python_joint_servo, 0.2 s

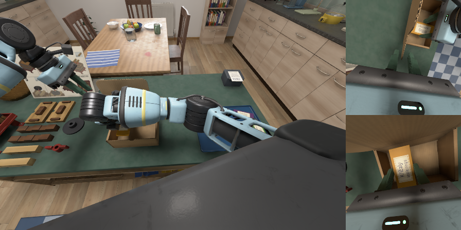R joints 93 -8 -76 74 42 -99 90, 526 99 125, 33 -9 -94, -27 -96 -1, 53. L joints 109 28 -66 60 93 -97 -73, 633 193 258, -7 -34 -94, -97 26 -3, 25. Torso joints 402. Base. Head -19 54. Camera 185 -24 577, 56 -19 -81, -32 -95 0
right.servo_j([1.619, -0.148, -1.325, 1.290, 0.725, -1.730, 1.565])
right.gripper.move(0.053)
left.servo_j([1.909, 0.487, -1.143, 1.049, 1.623, -1.701, -1.273])
left.gripper.move(0.025)
torso.move(0.402)
base.move(0.000, 0.000, 0.000)
head.move(-0.331, 0.941)

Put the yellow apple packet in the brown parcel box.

right.servo_j([1.619, -0.146, -1.324, 1.293, 0.725, -1.730, 1.564])
right.gripper.move(0.045)
head.move(-0.328, 0.941)
